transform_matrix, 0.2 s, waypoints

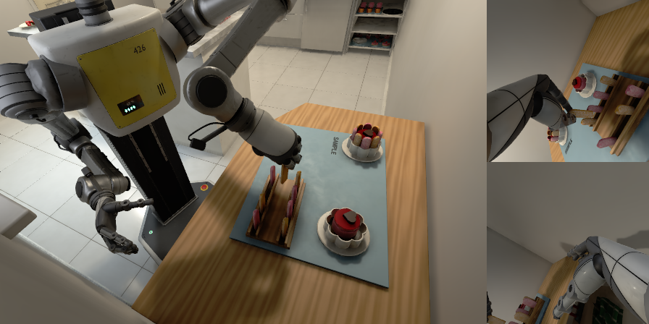R 357 -226 906, 81 59 4, 59 -81 -6, 104, tips 9 -10 133, 25 112 135, 7 113 135, -11 113 131. L 585 65 1024, -5 47 -88, -100 -9 1, 0, tips 17 -40 135, 17 -62 136, 7 -47 74, -11 -44 66. Base. Camera 796 -245 1420, -52 46 -72, 73 67 -9
right matrix: 0.005 0.587 0.810 0.357 -0.068 -0.808 0.586 -0.226 0.998 -0.058 0.036 0.906; gripper: 0.104; thumb: 0.009 -0.010 0.133; index: 0.025 0.112 0.135; middle: 0.007 0.113 0.135; ring: -0.011 0.113 0.131
left matrix: 0.073 -0.996 -0.046 0.585 -0.878 -0.086 0.470 0.065 -0.473 0.007 -0.881 1.024; gripper: 0.000; thumb: 0.017 -0.040 0.135; index: 0.017 -0.062 0.136; middle: 0.007 -0.047 0.074; ring: -0.011 -0.044 0.066
base: 0.000 0.000 0.000

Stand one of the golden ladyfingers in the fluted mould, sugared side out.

right matrix: 0.003 0.589 0.808 0.357 -0.068 -0.806 0.588 -0.225 0.998 -0.057 0.038 0.906
left matrix: -0.172 -0.982 0.082 0.664 -0.869 0.190 0.457 0.097 -0.464 0.007 -0.886 1.024; thumb: 0.018 -0.045 0.133; index: 0.018 -0.057 0.134; middle: 0.007 -0.047 0.075
